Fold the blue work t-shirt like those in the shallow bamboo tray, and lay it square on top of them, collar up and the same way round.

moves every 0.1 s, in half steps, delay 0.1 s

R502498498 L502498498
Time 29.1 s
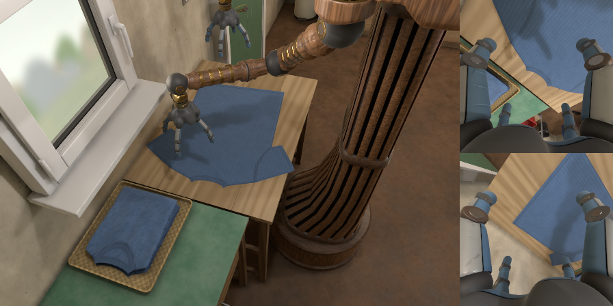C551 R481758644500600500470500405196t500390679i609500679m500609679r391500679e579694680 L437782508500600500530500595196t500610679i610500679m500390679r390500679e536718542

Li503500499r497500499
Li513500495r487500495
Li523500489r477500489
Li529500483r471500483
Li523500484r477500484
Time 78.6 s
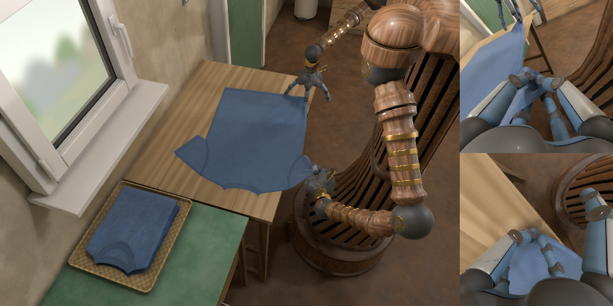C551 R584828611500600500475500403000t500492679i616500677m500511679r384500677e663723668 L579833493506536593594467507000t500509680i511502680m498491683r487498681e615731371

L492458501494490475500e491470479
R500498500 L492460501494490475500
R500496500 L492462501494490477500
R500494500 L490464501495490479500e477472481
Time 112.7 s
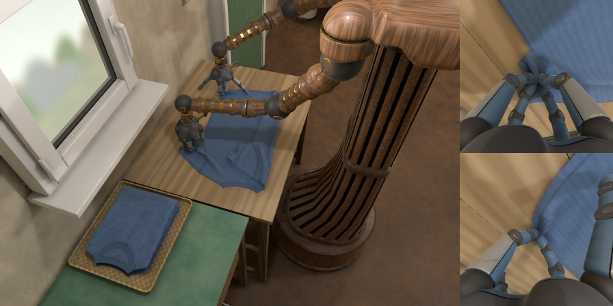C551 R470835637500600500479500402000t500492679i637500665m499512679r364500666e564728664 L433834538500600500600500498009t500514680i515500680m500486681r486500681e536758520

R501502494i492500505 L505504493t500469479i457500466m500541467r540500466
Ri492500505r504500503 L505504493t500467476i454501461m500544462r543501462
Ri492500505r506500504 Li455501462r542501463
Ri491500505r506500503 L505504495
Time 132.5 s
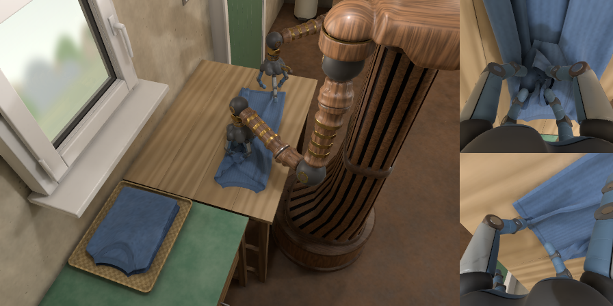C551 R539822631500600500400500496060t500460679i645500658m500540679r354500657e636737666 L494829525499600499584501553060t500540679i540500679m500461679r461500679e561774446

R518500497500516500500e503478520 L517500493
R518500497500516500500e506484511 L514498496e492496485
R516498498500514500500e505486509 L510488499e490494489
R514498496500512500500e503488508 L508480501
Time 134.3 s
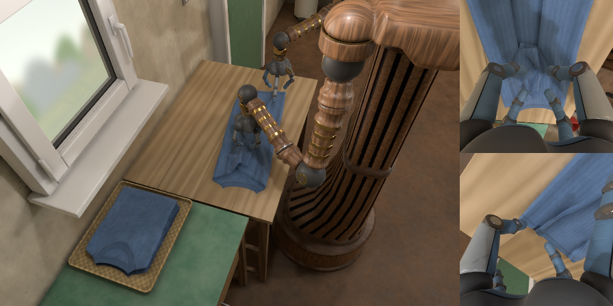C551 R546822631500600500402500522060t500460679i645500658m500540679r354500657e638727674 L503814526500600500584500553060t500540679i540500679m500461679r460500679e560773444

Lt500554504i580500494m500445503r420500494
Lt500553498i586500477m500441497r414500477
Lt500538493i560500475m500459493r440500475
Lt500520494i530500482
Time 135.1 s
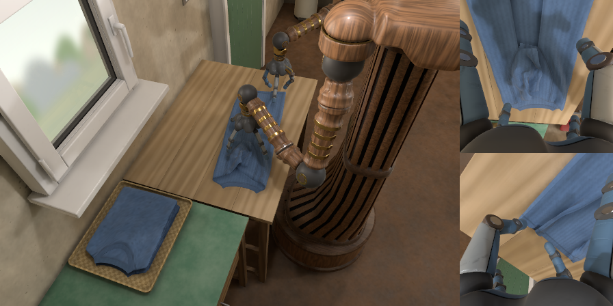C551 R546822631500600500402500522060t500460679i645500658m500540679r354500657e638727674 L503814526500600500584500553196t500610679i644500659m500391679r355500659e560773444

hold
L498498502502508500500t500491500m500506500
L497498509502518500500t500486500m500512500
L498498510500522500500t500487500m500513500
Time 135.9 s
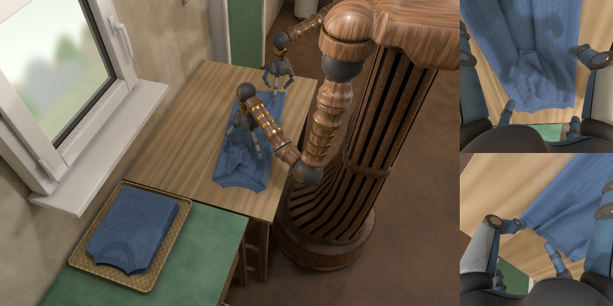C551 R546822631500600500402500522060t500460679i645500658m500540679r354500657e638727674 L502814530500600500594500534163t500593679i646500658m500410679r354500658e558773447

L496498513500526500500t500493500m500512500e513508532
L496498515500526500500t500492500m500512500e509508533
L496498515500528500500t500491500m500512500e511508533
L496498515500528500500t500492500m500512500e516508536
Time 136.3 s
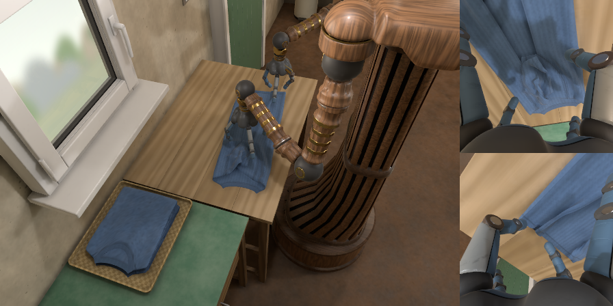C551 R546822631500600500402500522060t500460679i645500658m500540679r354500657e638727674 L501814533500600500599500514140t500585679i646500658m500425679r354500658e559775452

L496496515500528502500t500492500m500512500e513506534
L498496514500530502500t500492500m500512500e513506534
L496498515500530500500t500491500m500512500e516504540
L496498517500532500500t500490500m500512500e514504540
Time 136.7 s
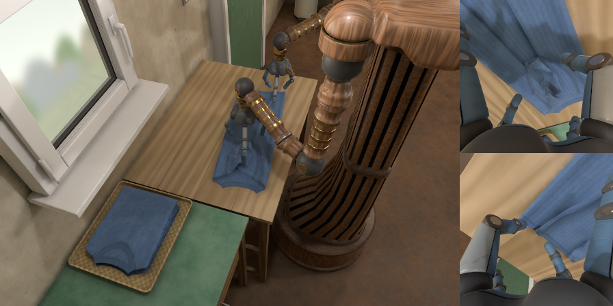C551 R546822631500600500402500522060t500460679i645500658m500540679r354500657e638727674 L500813537500600500600500491116t500574679i646500658m500439679r354500658e562776459

L497498519500532500500t500488500m500512500e514504540
L495498519500532500500t500488500m500512500e514502542
L494496517500532502500t500488500m500512500e512500541
L494496517500534502500t500488500m500505500
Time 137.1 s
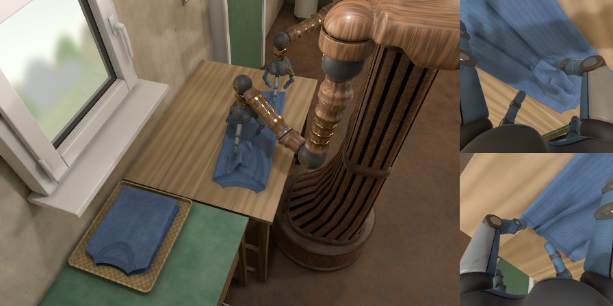C551 R546822631500600500402500522060t500460679i645500658m500540679r354500657e638727674 L499813541501600500594499467088t500560679i646500658m500453679r354500658e565777468

L497498519500534502500t500488500m500505500
L495498519500534500500t500488500m500503500
L495498519500534500500t500495500m500501500
L495496519500536502500t500493498i498500502m500514496r502500501
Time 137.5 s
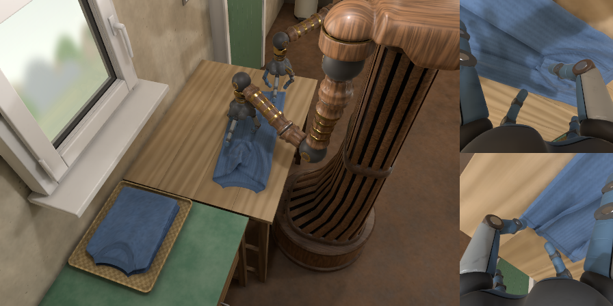C551 R546822631500600500402500522060t500460679i645500658m500540679r354500657e638727674 L497813546500600500582500443067t500545679i646500658m500459679r354500658e567777476

L497496519500536502500t500498500i500500499m500501500r500500499
L497498519500536500500t500497499i499500500m500504499r500500499
L495498519500536500500t500489497i497500502m500512495r504500503
L495496521500536500500t500498501i503500497m500497501r499500500
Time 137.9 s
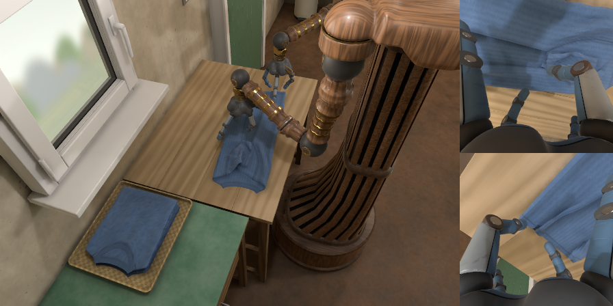C551 R546822631500600500402500522060t500460679i645500658m500540679r354500657e638727674 L496812550500600500563500422058t500541678i641500662m500464678r355500658e569776483

L495496521500536502500t500497499i504500496m500504498r500500501
L495498521500536502500t500504502i505500496m500490503r497500498e507494535
L495498519500536500500i505500496m500493502e508494537
L497496519500536500500e506494538
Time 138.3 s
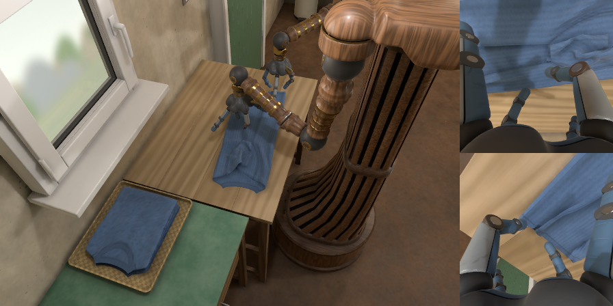C551 R546822631500600500402500522060t500460679i645500658m500540679r354500657e638727674 L494812555500600500539500408053t500538678i640500663m500465677r354500658e570775491

L495496519500536502500i504500496e503494532
L495498519500538502500
L495498519500536500500i502500498
L495496519500536500500i505500496
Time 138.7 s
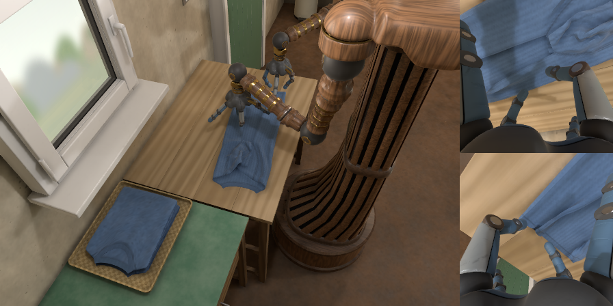C551 R546822631500600500402500522060t500460679i645500658m500540679r354500657e638727674 L493812560500600500511500401060t500539679i642500661m500460679r354500657e570774497

L495496519500536500500i505500496
L495498521500536502500i503500497
L495498519502536502500
L495496519502536500500
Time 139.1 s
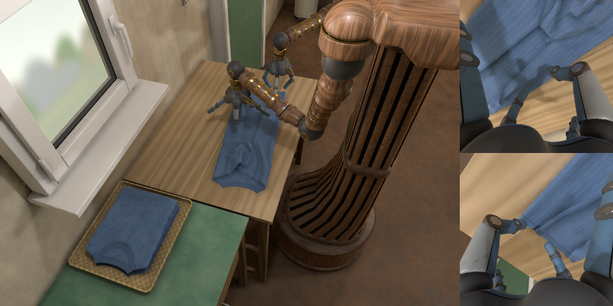C551 R546822631500600500402500522060t500460679i645500658m500540679r354500657e638727674 L492811565500600500483500401060t500539679i645500659m500460679r354500657e569772502

L495496519500534500500i503500497
L497496519500534502500
L496498517500534502500e497492521
L494496517500534500500
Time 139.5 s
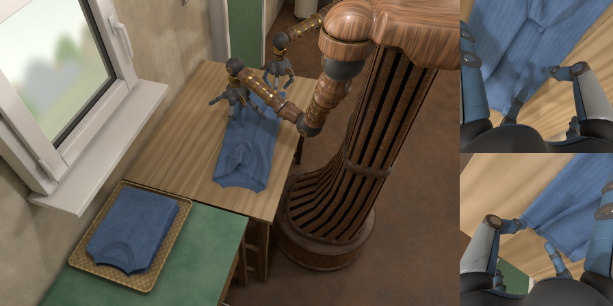C551 R546822631500600500402500522060t500460679i645500658m500540679r354500657e638727674 L490811570500600500457500410060t500539679i643500660m500460679r354500657e567771505

L497496519500534500500
L496498517500532500500
L496498517502532500500
L494496517502530502500
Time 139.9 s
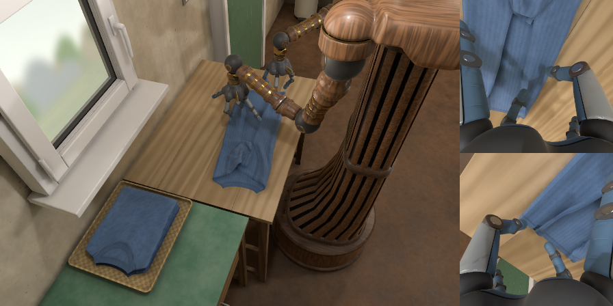C551 R546822631500600500402500522060t500460679i645500658m500540679r354500657e638727674 L489811574500600499436500423060t500539679i643500660m500460679r354500657e566769509

L496496517500530502500
L496496515500530500500
L496498515500530500500
L496498515502528500500
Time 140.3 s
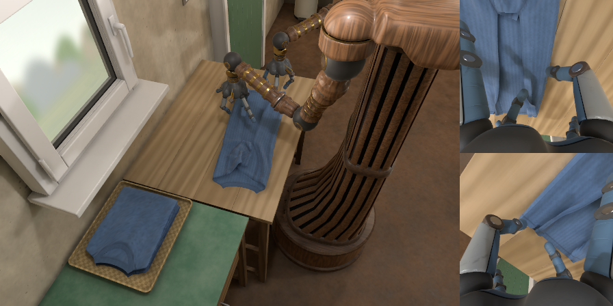C551 R546822631500600500402500522060t500460679i645500658m500540679r354500657e638727674 L488810578500600499420500441060t500539679i643500660m500460679r354500657e564768512

L496496515502528502500e496492517
L496498513500528502500
L498498512500526500500
L498498512500524500500
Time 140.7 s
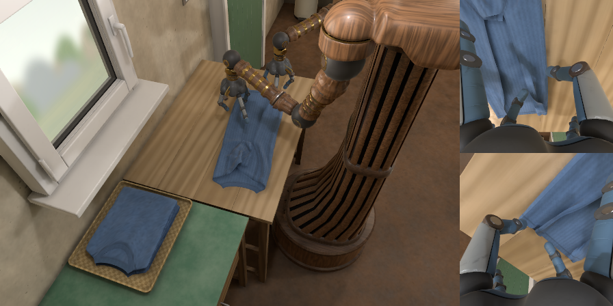C551 R546822631500600500402500522060t500460679i645500658m500540679r354500657e638727674 L487810582500600500409500459060t500539679i643500660m500460679r354500657e563767515

L498496512500524500500
L498496512500522500500
L498496510502522500500
L498498510502522500500
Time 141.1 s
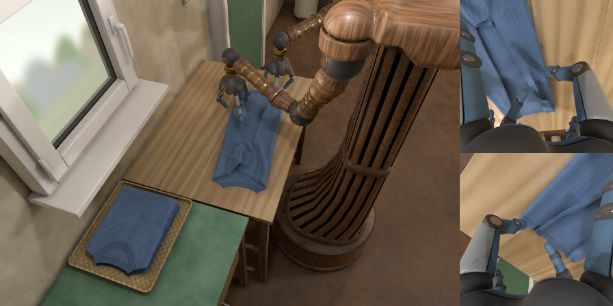C551 R546822631500600500402500522060t500460679i645500658m500540679r354500657e638727674 L486810585500600499403500476060t500539679i643500660m500460679r354500657e561766517

L497498509500518502500
L499498504500510502500
hold
hold
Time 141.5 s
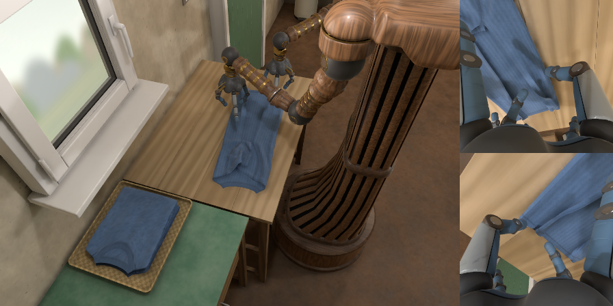C551 R546822631500600500402500522060t500460679i645500658m500540679r354500657e638727674 L485810587500600500401500487060t500539679i643500660m500460679r354500657e559765518

hold
L502498500
L503496504502502500500
L504492512
L503490520504502501500
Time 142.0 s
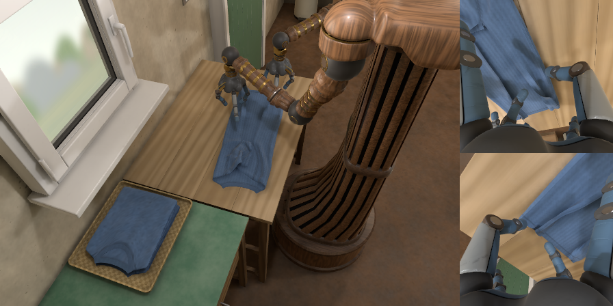C551 R546822631500600500402500522060t500460679i645500658m500540679r354500657e638727674 L485809588500600500401500488060t500539679i643500660m500460679r354500657e559765518

L504488528504504501500e489494510
L507486533506506501500e483492511
L508484539506506501500e483492511
L510482543506508501500e482490513
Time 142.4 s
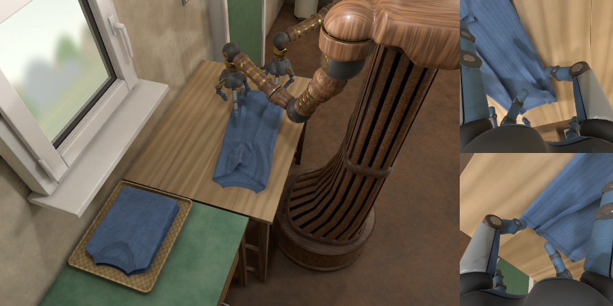C551 R546822631500600500402500522060t500460679i645500658m500540679r354500657e638727674 L486807595499600504400499491060t500539679i643500660m500460679r354500657e558764520

L511478547508508501500e480488513
L512476551510508500500e478488513
L512478553508510501500e474488514
L512478553508510501500e472486514
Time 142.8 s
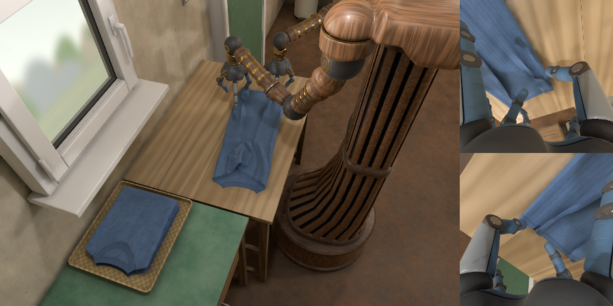C551 R546822631500600500402500522060t500460679i645500658m500540679r354500657e638727674 L488803606499600509400499498060t500539679i643500660m500460679r354500657e554762522

L514476551508510501500e472486512
L516478550508510501500e469486511
L515482546506510501500e467484509
L514482542506510501500e465484507
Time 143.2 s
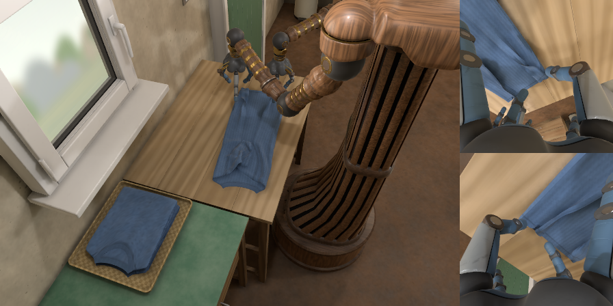C551 R546822631500600500402500522060t500460679i645500658m500540679r354500657e638727674 L491798618499599514400498505060t500539679i643500660m500460679r354500657e548759525

L514484538506510501500e462484506
L515492532504510499500e462484506
L512496528502510500500e462482504
L509502523500508500500e460482502
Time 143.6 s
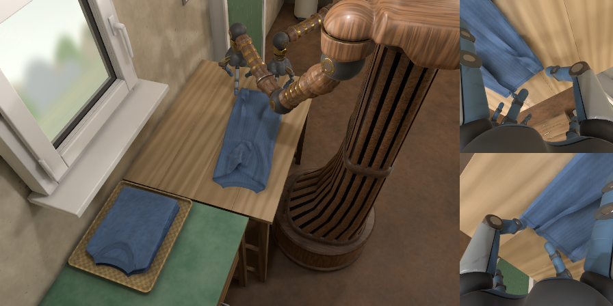C551 R546822631500600500402500522060t500460679i645500658m500540679r354500657e638727674 L494796627499599516401497513060t500539679i643500660m500460679r354500657e540756526

L508506515500508500500e461484498
L505510507500508500500e461486496
L504514501498506500500e463486493
L501518496496504501500e463484495
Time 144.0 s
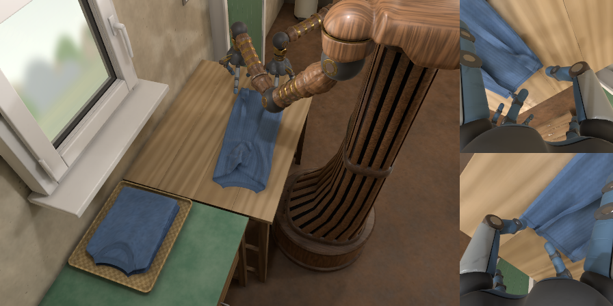C551 R546822631500600500402500522060t500460679i645500658m500540679r354500657e638727674 L495798630499599514402497519060t500539679i643500660m500460679r354500657e532753525

L499520490494504499500e463484493
R502500498 L498524484494504499500e465486493
L495526482494502499500e468486491
L495528479494502499500e470486490
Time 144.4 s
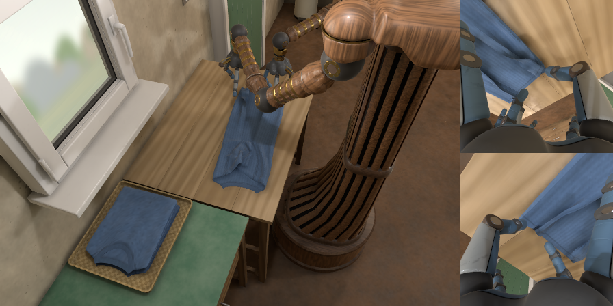C551 R546822631500600500402500522060t500460679i645500658m500540679r354500657e638727674 L495804629500600510402497522060t500539679i643500660m500460679r354500657e524750523

L492526477494502499500e472488490
L492524477494500499500e474488492
L492524477494500499500e477488493
L492520477494500501500e481490493
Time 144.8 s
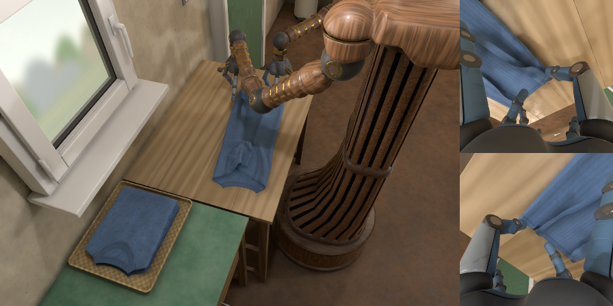C551 R546822631500600500402500522060t500460679i645500658m500540679r354500657e638727674 L493810624500600504403499522060t500539679i643500660m500460679r354500657e519748520

L493516479496500501500e483492494
L493514483496500501500e485492496
L496512484e490494500
L498506488498500498500e494494501
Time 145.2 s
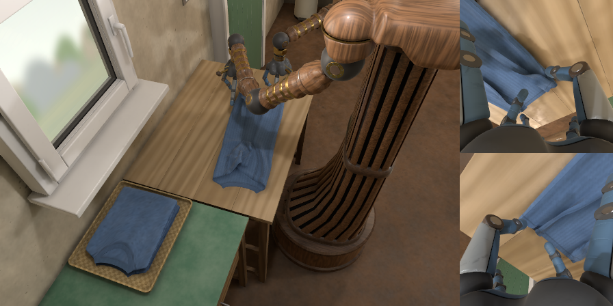C551 R546822631500600500402500522060t500460679i645500658m500540679r354500657e638727674 L491814620499600501403499523060t500539679i643500660m500460679r354500657e515747517

L501502492e497494505
hold
hold
Rt500502500m500499500 L505498503t500499500i503500498m500501500
R503500495t500503499m500497499r501500501 L505500509t500498499m500503499r501500500
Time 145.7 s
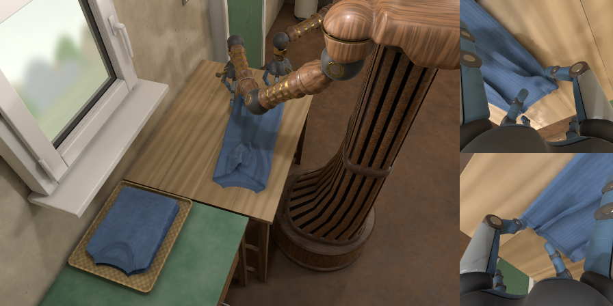C551 R546822631500600500402500522060t500460679i645500658m500540679r354500657e638727674 L491815619500600500403500522060t500539679i643500660m500460679r354500657e514747517

R507502495t500511495i498500502m500484494r504500503 L509502517t500491497i499500500m500513495r503500503
R507504495500500502500t500502500i501500499m500497500r501500500 L511504523t500500501i501500499m499500500r500500499
R509506495t500507498i499500501m500490497r502500502 L517506530t500494498i498500502m500509497r503500502
R511508494500500502500t500496503i501500499m500505504r497500498 L517510532t500503502i502500498m500496503r500500499
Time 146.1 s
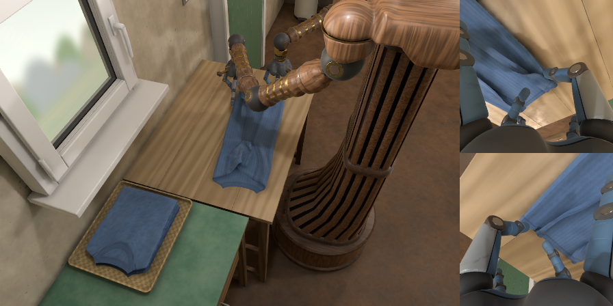C551 R547823630499600500402499522043t500468676i645500659m500530676r357500660e639727673 L493816623500600500403501523047t500534677i644500659m500468676r354500658e515745521

R511510492503500504500t500503499i500500499m500495499r500500501e503494504 L517514534t500496499i499500501m500504499r498500498
R509512493t500496502i501500498m500506503r499500499e496486513 L515518534t500503502i502500498m500495503r497500498
R509514495501500504500i503500497m500504501e494484513 L515522530
R507516495e496486511 L514528526i501500499m500496502r495500496
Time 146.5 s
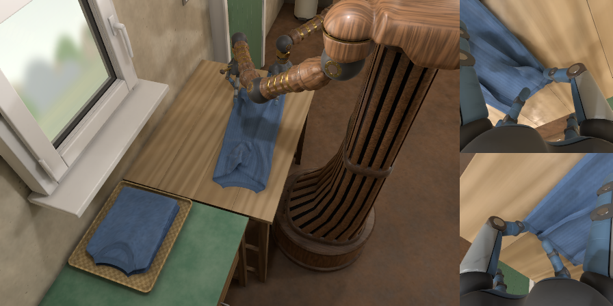C551 R549825629497600501402497522044t500467677i642500661m500530677r355500659e640726674 L496819631500600500403501522047t500533678i645500658m500467677r360500663e517741529

R507516495500500502500i505500496e499494504 L513530522r495500495
R507518495500500502500i505500496 L513532518t500501500
R505518495501500504500i503500497 L508532513r497500497
R503516495i501500499 L505530509r495500496
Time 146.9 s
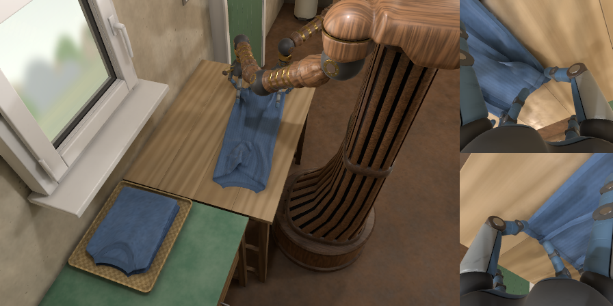C551 R550830629496600501403495522051t500464679i645500658m500535679r354500657e640725675 L499827636501600499403501523053t500536679i646500657m500464679r357500661e521737536

R504514497500500502500i501500499 L507528505
R502512498 L504526501r497500497
R502508498500500502500 L504518499
R502504498 L502510498
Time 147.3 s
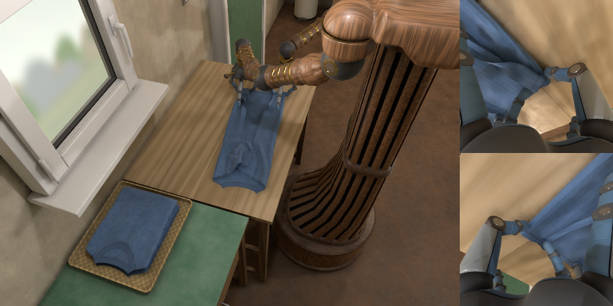C551 R551833629494600501403494522052t500464679i644500659m500535679r354500657e641726674 L500833638501600500403501523054t500537679i646500657m500464679r354500657e524735540

R502502498
hold
Lm499499500
hold
